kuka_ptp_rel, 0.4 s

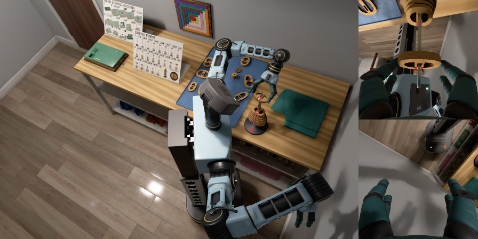R joints 15 134 11 108 -40 99 111, 332 -341 491, 0 0 -100, 0 100 0, 112, tips 19 -66 131, 19 66 131, -19 66 131, -19 -66 131. L joints 80 81 -71 114 -43 103 0, 306 253 335, -47 -51 -72, 75 -66 -1, 77, tips 18 48 131, 19 -44 131, -19 -55 132, -19 54 131. Torso joints 758. Base. Camera 65 -550 1504, -14 51 -85, 99 0 -16

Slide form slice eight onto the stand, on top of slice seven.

L: PTP_REL {A1 -0.51, A2 0.36, A3 -0.21, A4 0.39, A5 -0.80, A6 -0.60, A7 -0.67}
L: GRIP(62.1)
